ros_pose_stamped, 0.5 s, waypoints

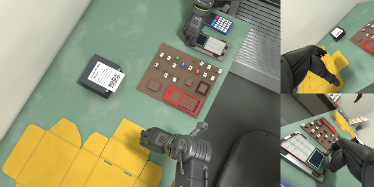R 567 -246 834, 0 0 -100, 0 100 0, 0, tips 15 32 91, 16 47 92, 6 36 63, -8 34 56, -18 33 50. L 484 176 1011, 0 0 -100, -100 0 0, 81, tips 13 10 103, 18 -89 104, 3 -90 105, -11 -90 102, -24 -88 86. Camera 378 309 2010, 22 -22 -95, -88 -47 -9
right_pose: {position: {x: 0.5672, y: -0.2463, z: 0.8345}, orientation: {x: 0.000, y: -1.000, z: 0.000, w: 0.001}}
right_gripper: {position: 0.0000}
right_thumb: {thumb_x: 0.0149, thumb_y: 0.0315, thumb_z: 0.0908}
right_index: {index_x: 0.0157, index_y: 0.0472, index_z: 0.0919}
right_middle: {middle_x: 0.0056, middle_y: 0.0363, middle_z: 0.0626}
right_ring: {ring_x: -0.0083, ring_y: 0.0338, ring_z: 0.0556}
right_little: {little_x: -0.0182, little_y: 0.0330, little_z: 0.0503}
left_pose: {position: {x: 0.4843, y: 0.1760, z: 1.0113}, orientation: {x: 0.707, y: -0.707, z: -0.001, w: 0.001}}
left_gripper: {position: 0.0806}
left_thumb: {thumb_x: 0.0127, thumb_y: 0.0104, thumb_z: 0.1033}
left_index: {index_x: 0.0177, index_y: -0.0891, index_z: 0.1042}
left_middle: {middle_x: 0.0033, middle_y: -0.0896, middle_z: 0.1052}
left_ring: {ring_x: -0.0105, ring_y: -0.0901, ring_z: 0.1021}
left_little: {little_x: -0.0237, little_y: -0.0879, little_z: 0.0857}

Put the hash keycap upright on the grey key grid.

right_pose: {position: {x: 0.4893, y: -0.1511, z: 0.8395}, orientation: {x: 0.026, y: -1.000, z: 0.002, w: 0.000}}
right_gripper: {position: 0.0078}
right_thumb: {thumb_x: 0.0149, thumb_y: 0.0245, thumb_z: 0.0908}
right_index: {index_x: 0.0147, index_y: 0.0542, index_z: 0.0919}
right_middle: {middle_x: 0.0055, middle_y: 0.0363, middle_z: 0.0628}
right_ring: {ring_x: -0.0083, ring_y: 0.0335, ring_z: 0.0561}
right_little: {little_x: -0.0180, little_y: 0.0329, little_z: 0.0507}
left_pose: {position: {x: 0.4842, y: 0.1761, z: 1.0113}, orientation: {x: 0.708, y: -0.707, z: -0.001, w: 0.001}}
